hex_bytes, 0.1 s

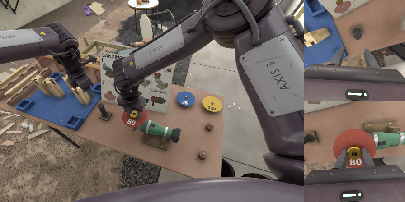R -82 548 334, 0 100 0, 94 0 -33, 38. L -300 496 417, 0 100 0, 74 0 -67, 52. Base. Camera 723, 0 80 60, 100 0 0

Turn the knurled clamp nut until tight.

7F77FA7FC7FE7FF96EBF780080080080080080086E800800800
